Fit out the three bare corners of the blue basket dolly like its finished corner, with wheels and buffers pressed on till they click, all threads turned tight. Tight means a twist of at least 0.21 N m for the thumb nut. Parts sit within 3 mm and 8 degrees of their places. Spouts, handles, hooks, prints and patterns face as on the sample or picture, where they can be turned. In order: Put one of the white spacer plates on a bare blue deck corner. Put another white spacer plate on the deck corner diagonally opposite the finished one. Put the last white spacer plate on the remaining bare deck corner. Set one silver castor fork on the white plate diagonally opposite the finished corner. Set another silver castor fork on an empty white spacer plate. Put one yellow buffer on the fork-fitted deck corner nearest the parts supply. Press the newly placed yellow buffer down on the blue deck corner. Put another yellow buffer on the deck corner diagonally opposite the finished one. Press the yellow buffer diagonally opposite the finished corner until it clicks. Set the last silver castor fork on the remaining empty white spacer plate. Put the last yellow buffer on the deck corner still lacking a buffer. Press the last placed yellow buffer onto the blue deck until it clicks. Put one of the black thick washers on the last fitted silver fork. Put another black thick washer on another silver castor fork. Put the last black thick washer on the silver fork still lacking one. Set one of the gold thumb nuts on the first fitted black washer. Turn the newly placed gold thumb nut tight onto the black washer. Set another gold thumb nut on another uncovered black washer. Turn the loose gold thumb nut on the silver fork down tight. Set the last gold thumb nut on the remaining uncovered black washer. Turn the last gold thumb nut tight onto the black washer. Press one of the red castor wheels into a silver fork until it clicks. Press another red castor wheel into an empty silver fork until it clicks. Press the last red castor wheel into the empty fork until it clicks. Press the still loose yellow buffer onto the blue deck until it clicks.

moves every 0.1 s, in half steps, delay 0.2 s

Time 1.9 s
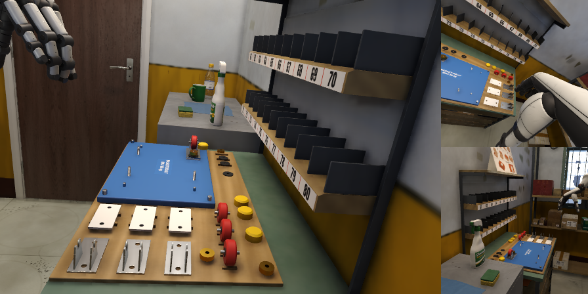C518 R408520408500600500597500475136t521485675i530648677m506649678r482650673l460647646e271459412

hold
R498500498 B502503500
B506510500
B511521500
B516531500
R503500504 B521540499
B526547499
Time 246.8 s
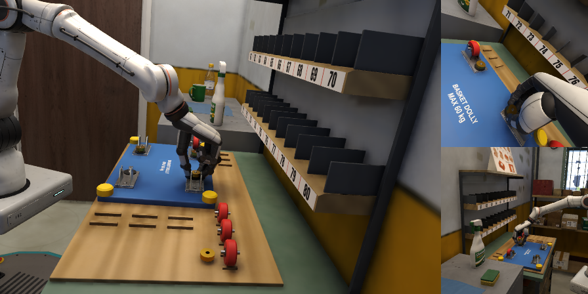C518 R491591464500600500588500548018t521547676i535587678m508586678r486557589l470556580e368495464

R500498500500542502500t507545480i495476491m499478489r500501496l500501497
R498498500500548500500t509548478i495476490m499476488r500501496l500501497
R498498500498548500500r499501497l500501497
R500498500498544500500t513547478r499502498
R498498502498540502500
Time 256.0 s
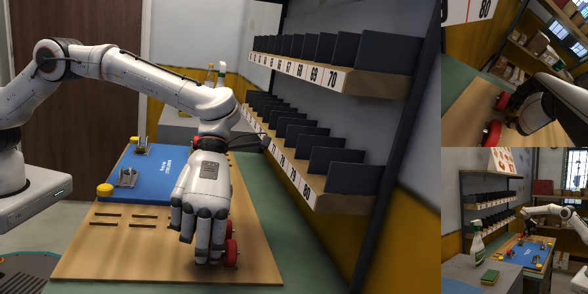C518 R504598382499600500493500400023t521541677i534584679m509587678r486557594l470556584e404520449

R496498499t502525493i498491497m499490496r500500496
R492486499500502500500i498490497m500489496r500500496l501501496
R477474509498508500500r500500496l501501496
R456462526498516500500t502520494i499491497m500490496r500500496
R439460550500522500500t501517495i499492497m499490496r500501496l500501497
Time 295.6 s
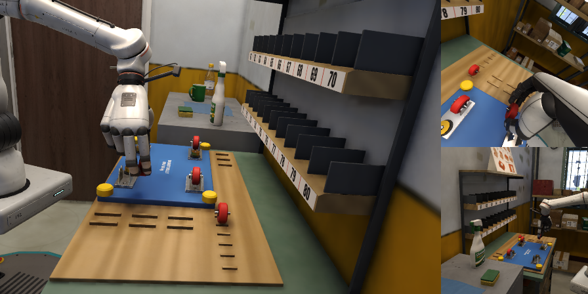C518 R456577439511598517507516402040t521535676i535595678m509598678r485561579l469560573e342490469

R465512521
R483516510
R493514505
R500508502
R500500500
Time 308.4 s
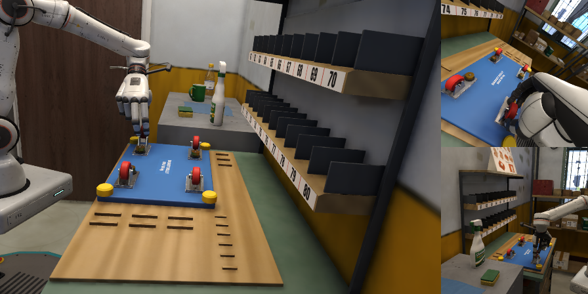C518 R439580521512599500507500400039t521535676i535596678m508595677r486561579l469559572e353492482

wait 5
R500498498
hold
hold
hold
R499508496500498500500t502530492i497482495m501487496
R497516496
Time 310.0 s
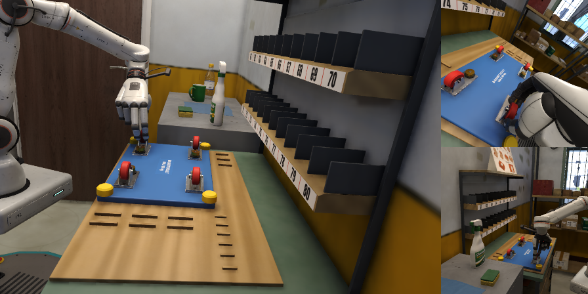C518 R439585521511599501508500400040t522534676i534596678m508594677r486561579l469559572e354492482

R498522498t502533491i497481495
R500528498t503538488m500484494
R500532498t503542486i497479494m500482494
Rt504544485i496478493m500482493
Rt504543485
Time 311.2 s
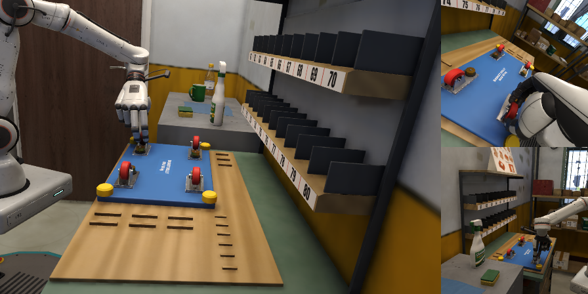C518 R439586521512599501508500400039t522535676i535596678m508595676r486561579l469559572e353492482

R499496496
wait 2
R500498498t502523494i498489497m500490497
Rt500501500i500499500m500499500
Rt500499500i500501500m500501500
R498496498t500499500i500502500m500502500
R492490497t500499500i500502500m500502500
R488480496t500498500i500502500m500503500
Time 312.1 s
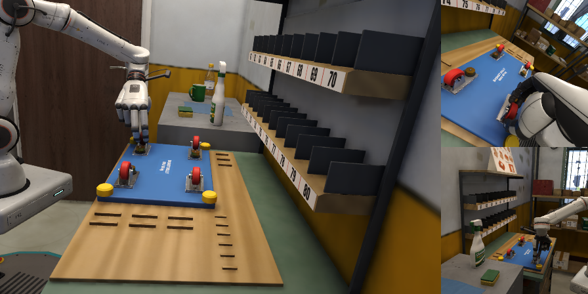C518 R439585521511599501508500400043t522532676i535597678m508596677r486561579l469559572e353492482

R503468494500500502500t500495500i499506500m501506500r500497504l501498505
R528462490t500496500r500496505l500498505
R557464467501500504500t500499500m501504501r500497509l501498508
R576468446501500504500i500501500m500502501r500499505l501499506
R581476422499500504500r500500504l500500504
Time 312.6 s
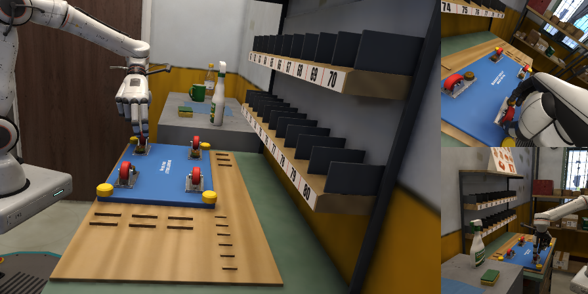C518 R441579520511599501508500400053t522528676i534604678m509602677r486558583l469557576e353492481

R581482408r500500503l500500502
R580488400498500502500r500500503l500500502
R576490399498500502500r500500503
R576492399498500502500r500500503l501500502
R576492399496498501500l501499501
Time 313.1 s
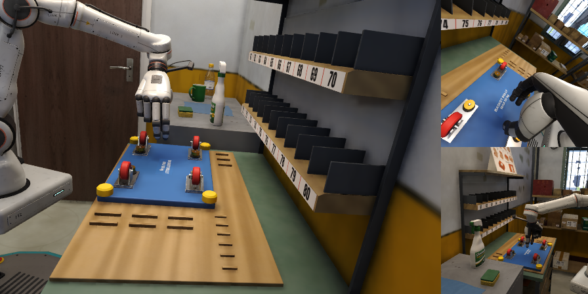C518 R463573497505600501509501400054t522529676i534605678m509604678r486557591l469556583e362494480

R578494398l501499501
R578496398496500499500
R578502400498500500500
R576510401498498502500
R571524405
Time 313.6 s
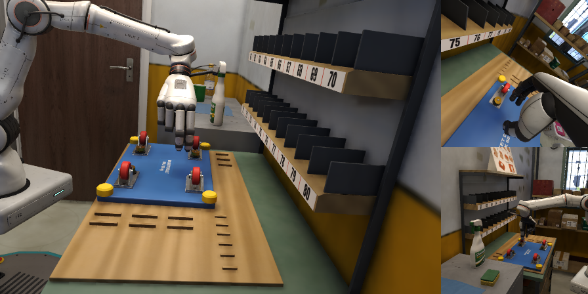C518 R484572469502600500509500400054t522529676i534605678m509604678r486557593l470555584e376498477

R566538412498498500500
R550546432498496500500
R531548450500496498500
R514536474
R506522487498498498500
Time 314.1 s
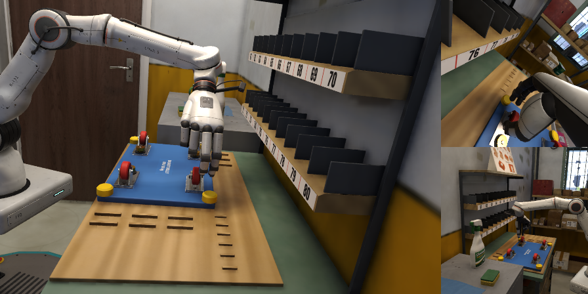C518 R500580448498600500511500401054t522529676i534605678m509604678r486557593l470555584e388504473

R501512496
R498508498
hold
hold
hold
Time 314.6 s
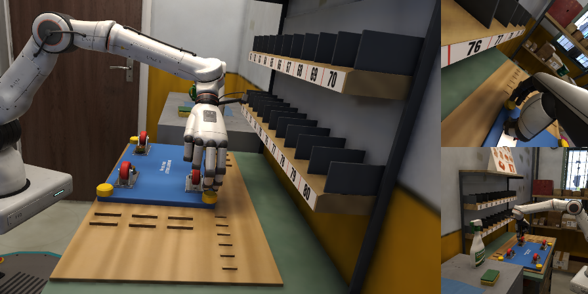C518 R502586444499600500513500401054t522529676i534605678m509604678r486557593l470555584e390506472

hold
R500504500
R498510502
R498512502
R498510500
R498510500
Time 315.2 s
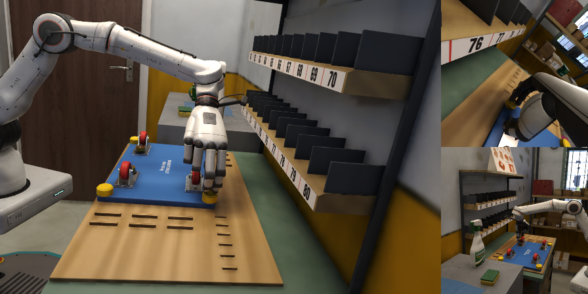C518 R502588444499600499513500401054t522529676i534605678m509604678r486557593l470555584e391506472

R496518499i499500500
R496524499m500501500
R496528499
R496532501m501503501
R496536501i500502501
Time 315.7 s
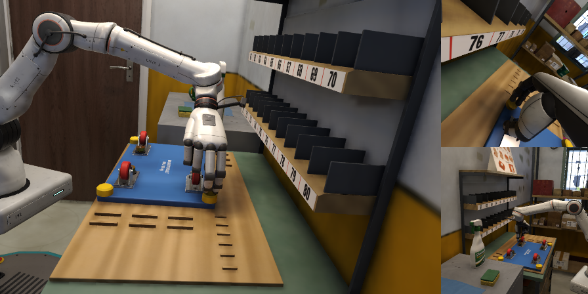C518 R502589444501600498513498401052t522529676i533603677m508602677r486557593l470555584e391506472

R496538501m501504502
R496540501
Ri501504502m501505503
R496540501m501506503
Ri501505502
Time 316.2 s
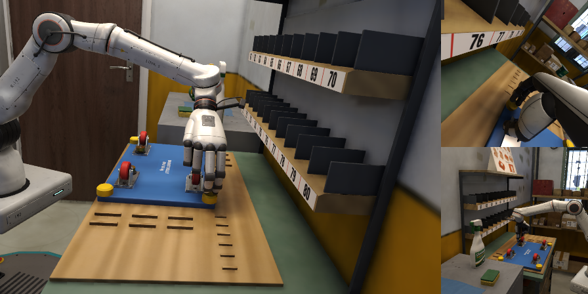C518 R502589444502600496513495401052t522529676i533602677m509602676r486557593l470555584e391506473

Rm501507503
Ri502506502
Rm501508503
R496538499t499497500i502509502m501511503
R496520499t499492500i502516501m501518503
R496500499i502517501m501519503
R499488496t500495500i501517501m501517502
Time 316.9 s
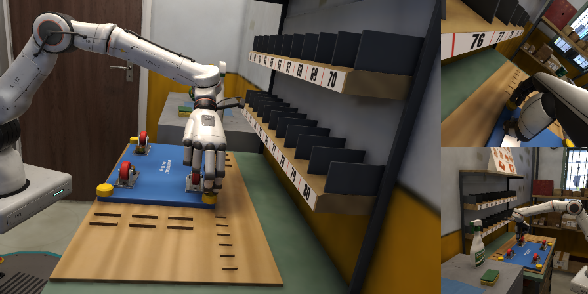C518 R502589444502600495513495401053t522528676i533603678m509603677r486557593l470555584e391506473

R499478496i500505500m500511501
R497470504i499495499m500499499
R497468510i499492499m499491499
R492474513m499490498
R486476514
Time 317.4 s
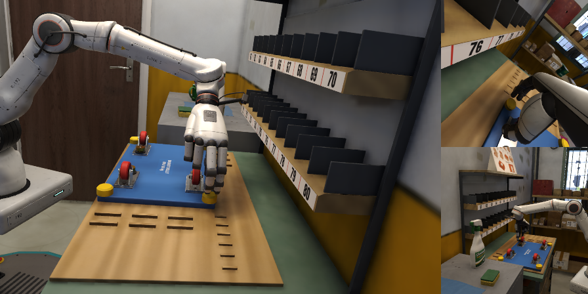C518 R502585445499600499513499401078t521521676i535618679m510623679r486557593l470555584e390506472

R469474518502494500500i500499500
R450470524502490500500m500499500
R423462532500484500500
R402456539500478500500
R389452546500476500500
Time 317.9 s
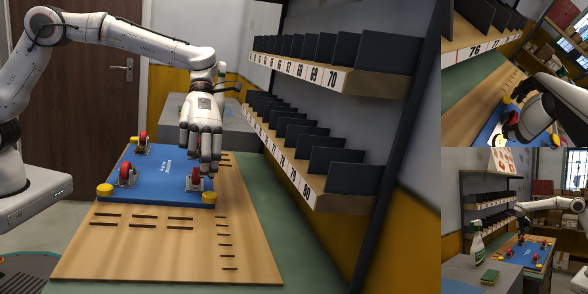C518 R496578450499600500517500401071t521521676i534613678m509613677r486557593l470555584e383501473

R389454546502476500500
R395456542502476502500
R402458537499478504500
R421464532499482504500
R438470526502484502500
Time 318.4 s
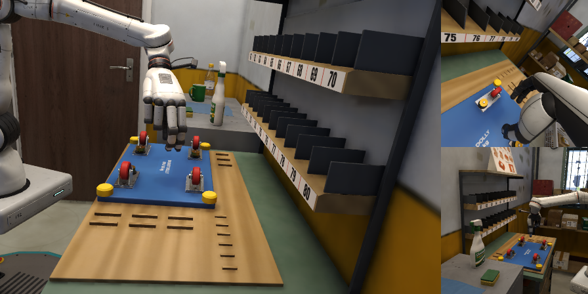C518 R468566462501600500538499408070t521521676i534612678m509612678r486557593l470555584e349491471

R457482516502488502500
R470490510
R485498506501496504500
R492504503
hold
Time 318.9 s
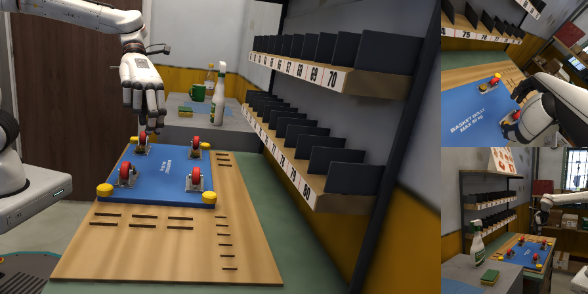C518 R453559469500600499550499413070t521521676i534612678m509612678r486557593l470555584e332491467

R498502500500500500500
hold
hold
hold
hold
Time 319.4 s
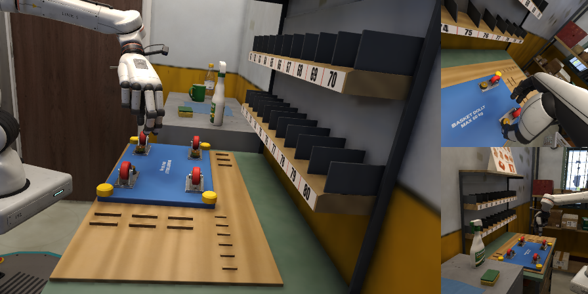C518 R452560469499600499551500414070t521521676i534612678m509612678r486557593l470555584e332491467

hold
hold
hold
hold
hold
